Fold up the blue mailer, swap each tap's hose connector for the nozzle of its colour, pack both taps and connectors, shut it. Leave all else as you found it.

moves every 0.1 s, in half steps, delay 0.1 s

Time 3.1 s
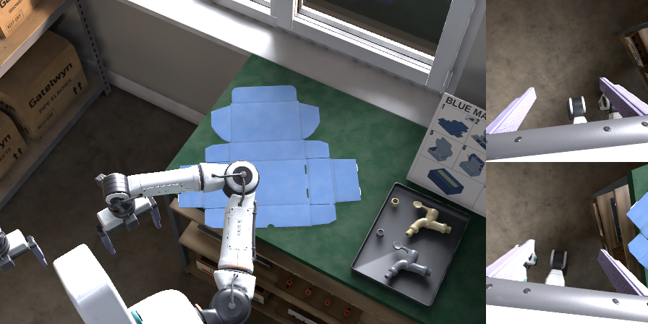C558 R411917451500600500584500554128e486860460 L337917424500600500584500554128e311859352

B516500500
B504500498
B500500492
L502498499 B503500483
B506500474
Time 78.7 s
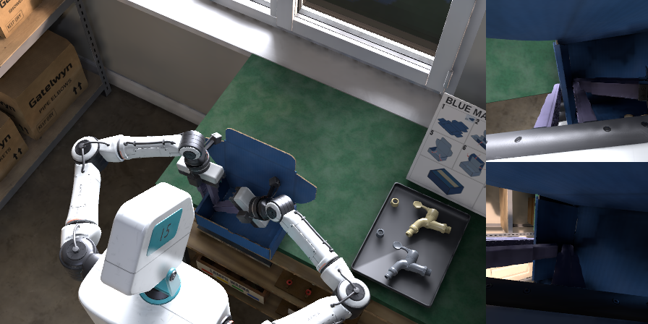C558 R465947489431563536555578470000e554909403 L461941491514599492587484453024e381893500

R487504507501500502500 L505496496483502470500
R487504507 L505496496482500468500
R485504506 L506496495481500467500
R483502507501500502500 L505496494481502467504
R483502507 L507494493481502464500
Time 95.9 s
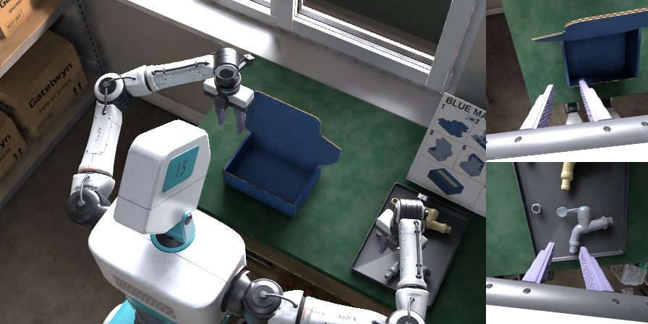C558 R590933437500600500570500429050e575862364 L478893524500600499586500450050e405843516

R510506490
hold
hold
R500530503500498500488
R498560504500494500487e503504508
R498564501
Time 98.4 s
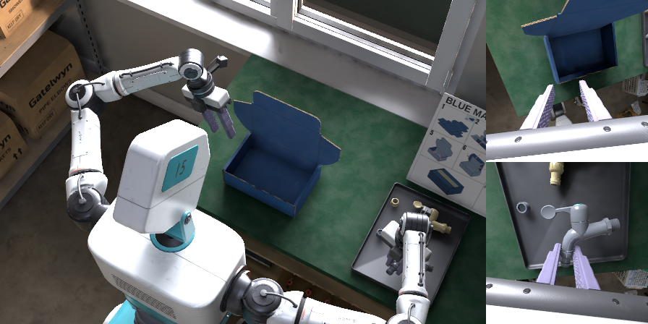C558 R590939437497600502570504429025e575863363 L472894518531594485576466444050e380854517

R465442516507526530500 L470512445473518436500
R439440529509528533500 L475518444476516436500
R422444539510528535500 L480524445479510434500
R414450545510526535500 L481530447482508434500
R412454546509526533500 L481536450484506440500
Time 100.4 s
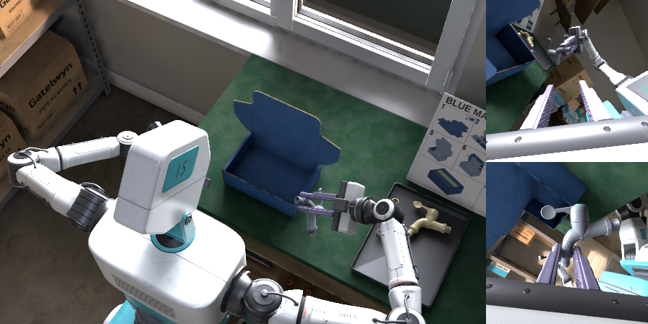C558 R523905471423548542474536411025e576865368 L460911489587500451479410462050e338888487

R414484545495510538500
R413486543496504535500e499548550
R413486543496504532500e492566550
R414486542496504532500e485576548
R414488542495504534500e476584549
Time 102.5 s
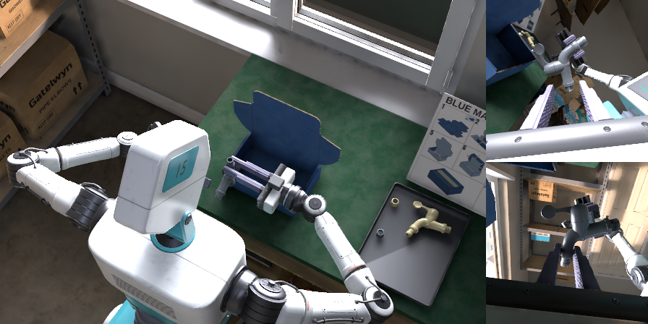C558 R476897495414496550450500414025e566901393 L462911487588501452480410461050e338889486

L544498476502488503492e509530489
L537500483e511532492
L528500487e516530495
L515500494e510518497
hold
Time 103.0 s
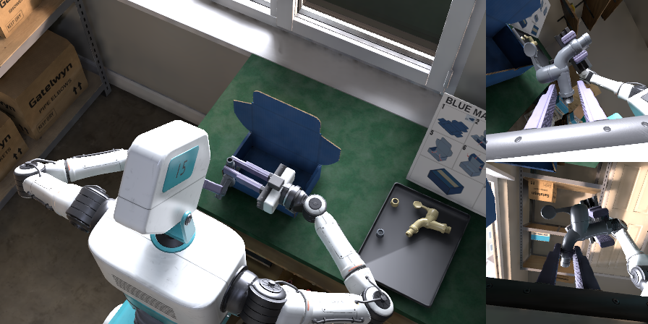C558 R476897495414496550450500414025e566901393 L474911481591502459484410459042e342899484

hold
L500500500500500500460
L500500500500500500460
L500500500500500500460
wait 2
L500498500500500500471
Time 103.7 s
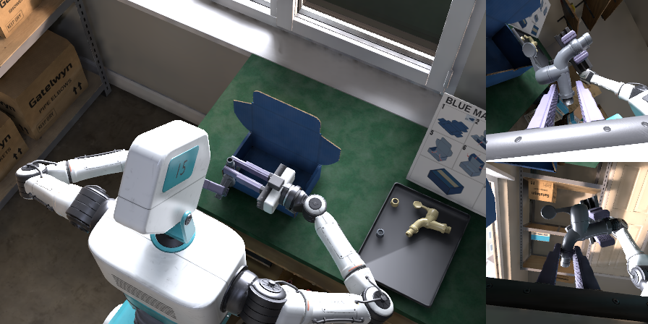C558 R476897495414496550450500414025e566901393 L474911481591503459484410459029e342899484

hold
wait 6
R500502500500500500517
hold
hold
hold
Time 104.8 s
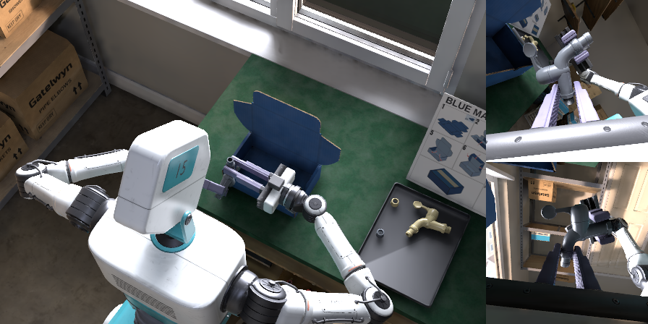C558 R476897495414496550450499414037e566901393 L474911481591503459484410459028e342899484

hold
hold
R500500500495500489500
R497502500486500473500
R499504498479500464500
R503504498476500460500e533380535
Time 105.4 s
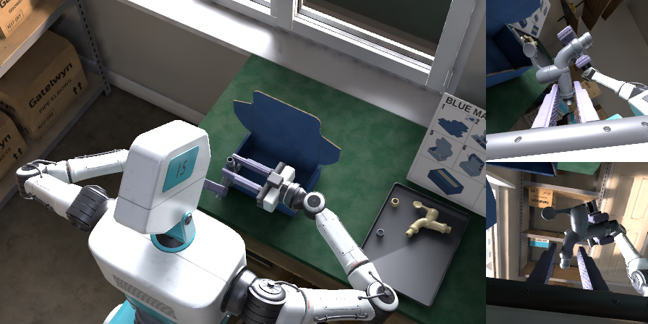C558 R475898495414507550450500414042e569893395 L474911481591503459484410459028e342899484

R506500498475500459500
R506498498475500459500
R503500498472500454500
R503500498467500447500
R504498499466500443500e448364575
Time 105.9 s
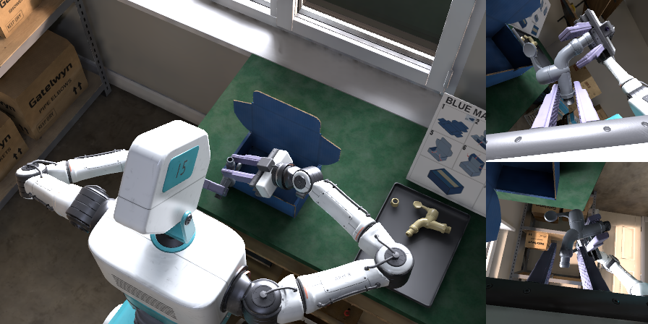C558 R476898494428556541450499414042e571852411 L474911481591503459484410459028e342899484

R504498499466500439497
R504498499466500439500
R500498500465500441500
R500498500465500441494
R500496497467500440461
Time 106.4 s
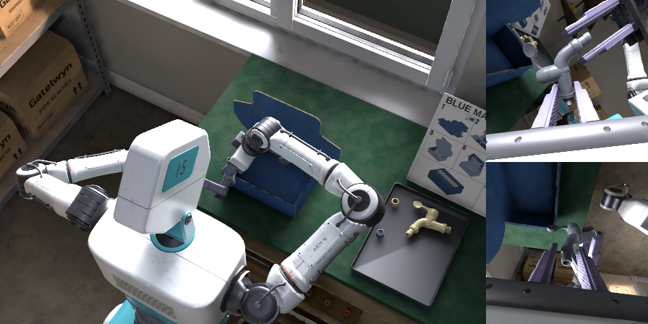C558 R477898495473595515449499414036e545825434 L474911481591503459484410459028e342899484

R502496496477500458500e395466549
R500498497490500483500
R503500498
R502500499500500500500 L500502500
hold
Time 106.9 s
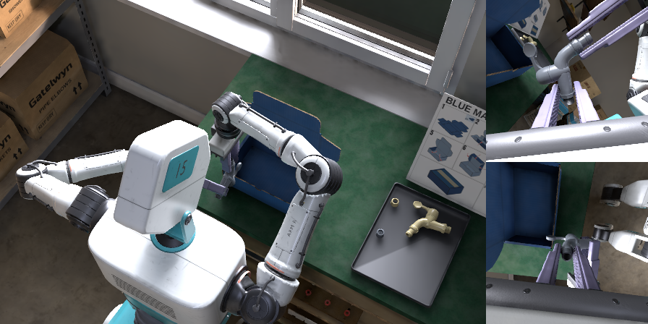C558 R478897494497600501449499414025e531821440 L474911481591502459484410459028e342899484

hold
R502498499499492498500
R500498500502454499500
R500500500502412499500
R502498499502394499500e511524509
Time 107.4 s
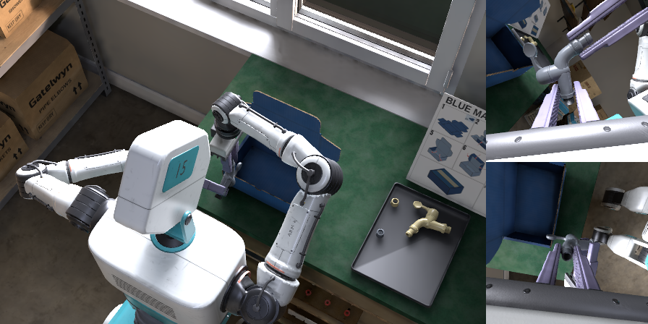C558 R477897494497600501463500407025e532822440 L474911481591503459484410459028e342899484

R500498500502392499500
R500498500504392499500
R500500500504392499500e509520506
R501498502504392499500
R500498503504392499500
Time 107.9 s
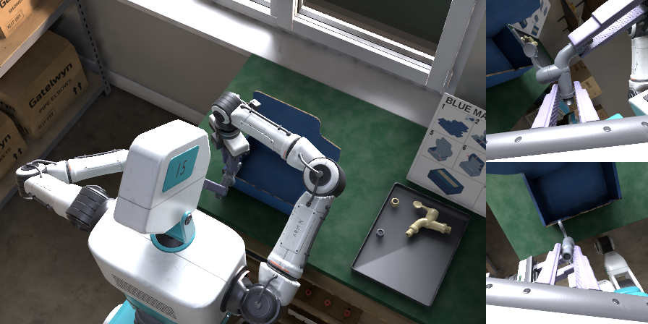C558 R478897494498600500560502420025e535829443 L474911481591503459484410458028e342899484

R498498501503392500500e505520506
R498498501503392500500
R498498501504392502500
R498498501504392502500e506518505
R498498501503392500500
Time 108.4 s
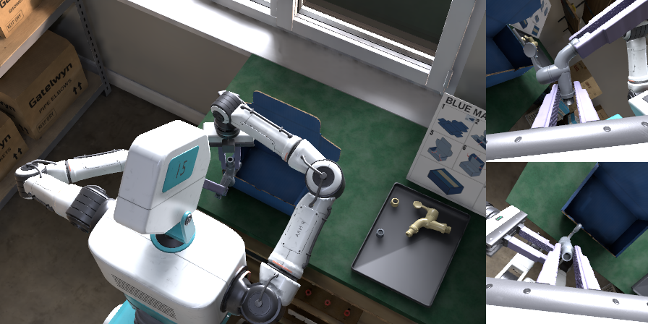C558 R478897494498600500597502522025e536836445 L474911481591503459485410459028e342898484

R498498501503392500500
R498500501504392502500e505518504
R498498501503392500500
R497498500503392500500
R498498501503392500500e502514503
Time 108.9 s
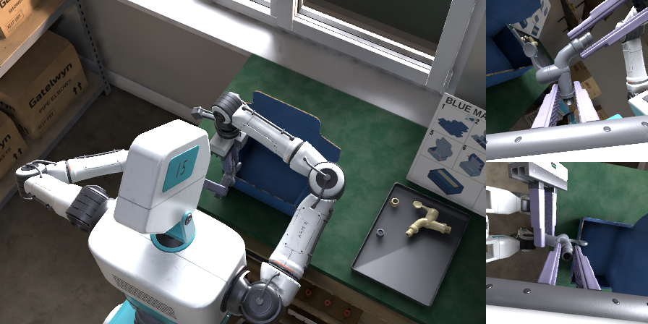C558 R478897494498600500540500592025e537840447 L474911481591503459484410459028e342899484

R500500500503392500500
R500500500503392500500
R498498501503392500500e501512502
R498498501506392501500
R500498500506392501500
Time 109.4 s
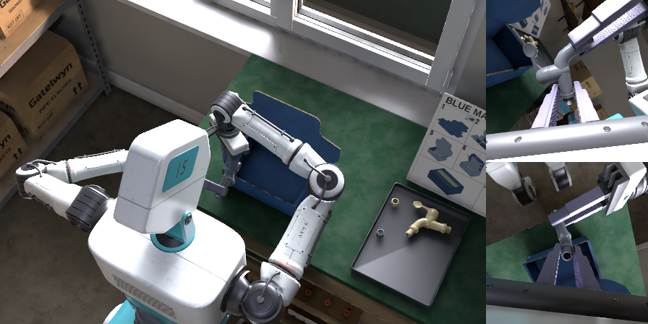C558 R478897494498600500433499574025e536845448 L474911481591503459484410458028e342899484

R500500500503400500510e503508500
R500500500501438502508
R498498501501478502500
R500500500
R500500500500508500500
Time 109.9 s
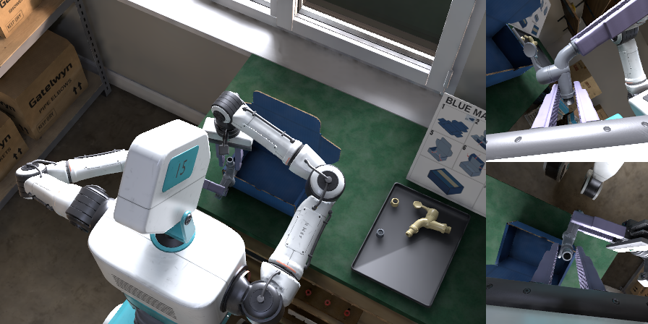C558 R478897494498600500403498524035e537846448 L474911481591503459484410459028e342899484

R500500500500546500500
R500500500498584501500
R500500500498602501500e502488496
R500500500497604500500
R499500498496604501500e499484496
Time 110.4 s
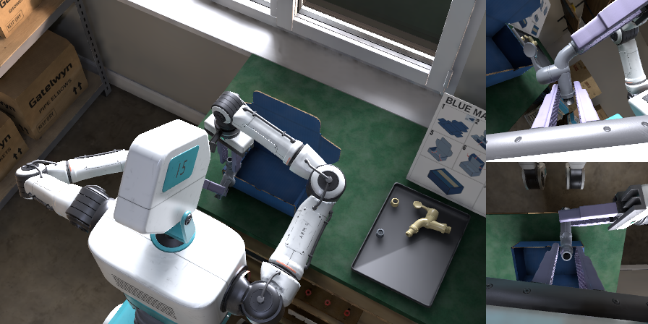C558 R478897494498600501436498577033e537844448 L474911481591503459484410459028e342899484

R500500500497604502500
R502500499498604501500
R500500500497604500500e499484496
R500500500497604500500
R500500500498604501500
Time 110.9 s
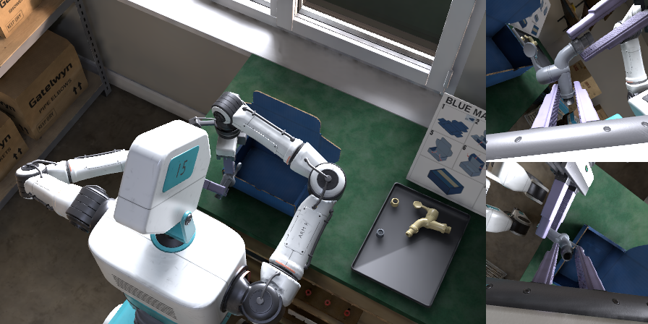C558 R478897494498600501521500598033e537841447 L474911481591503459484410459028e342899484

R500500500498604501500e500482493
R500500500497604502500
R500500500497604502500
R500500500497604502500e496480495
R500500500496604501500
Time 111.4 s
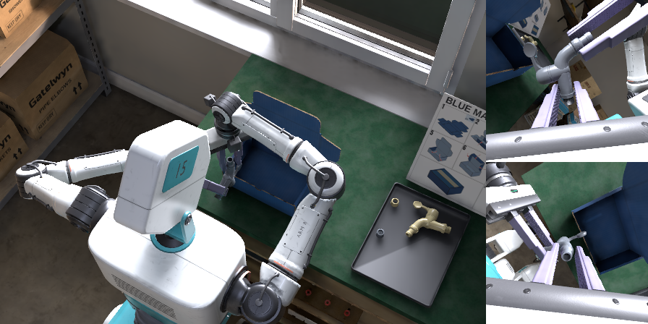C558 R478897494497600501597502525033e536835445 L474911481591503459484410459028e342899484

R500500500497604500500
R500500500498604501500e497480492
R499498498498598501500
R500500500498560501500
R498500501498520501500
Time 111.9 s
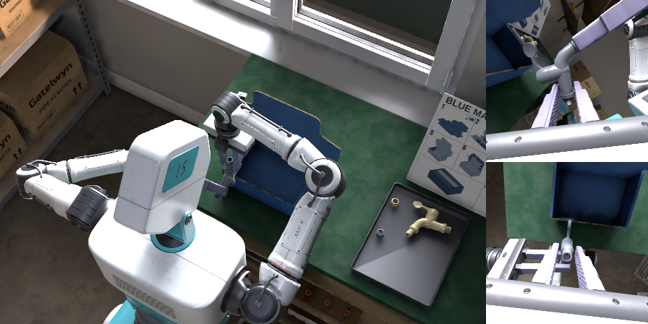C558 R478897494498600501580502441033e535831444 L474911481591503459484410459028e342899484

hold
hold
R500500500500498500467
hold
hold
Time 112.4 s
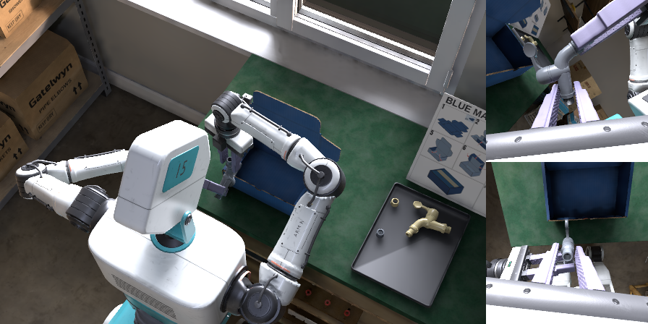C558 R477897494497600500575502434033e535831444 L474911481591503459484410459028e342899484

hold
hold
hold
R500500500502478499500
R500500500503436500500e504508502
R500500500503406500500
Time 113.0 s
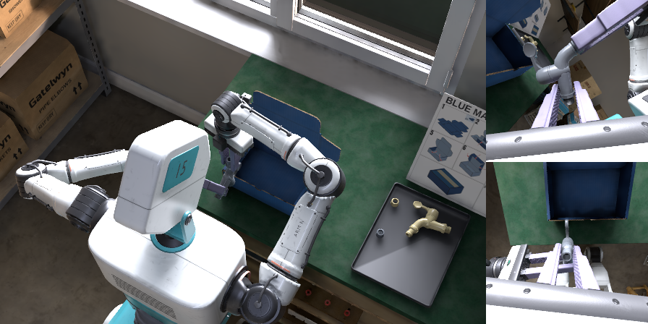C558 R477897494498600500580502439024e535831444 L474911481591503459484410459028e342899484

R500500500503398500500
R500500500503398500500
R500500500504398499500e505514504
R500500500504398499500
R500500500503398500500
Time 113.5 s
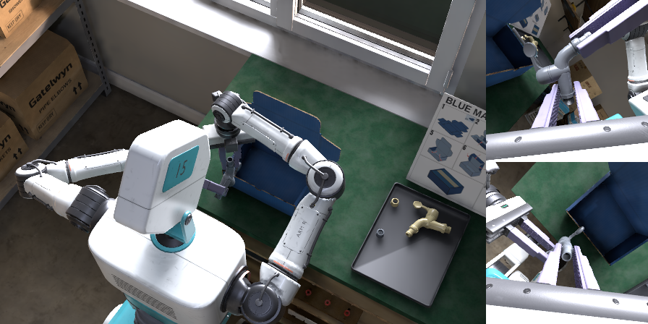C558 R478897494498600501596502530024e536836446 L474911481591503459485410459028e342898484

R500500500503398500500e502514503
R500500500503396500500
R500500500503396500500
R500500500502398499500
R500500500503398498500e500510503
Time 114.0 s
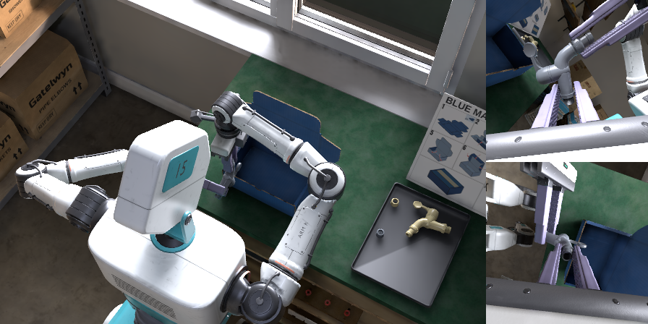C558 R478897494497600500518500598024e537842447 L474911481591503459485410459028e342899484

R498500501504398499500
R500500500503398500500
R500500500503398500500e501508502
R498500501503398500500
R498500501506398501500
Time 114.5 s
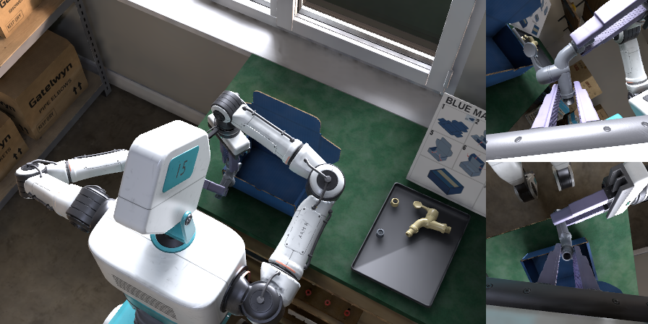C558 R478897494498600500428499569023e536845448 L474911481591503459485410459028e342899484

R498500501504396502500
R500500500503396500500e503508500
R498500501504398502500
R498500501504398502500
R500500500504422502510
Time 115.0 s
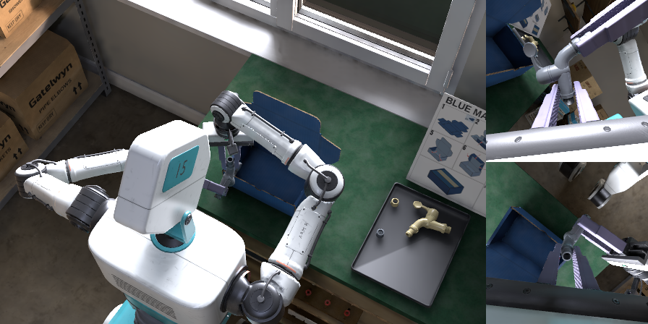C558 R478897494498600500402499478023e536848449 L474911481591503459485410459028e342898484

R498500501501462502500
hold
hold
hold
hold
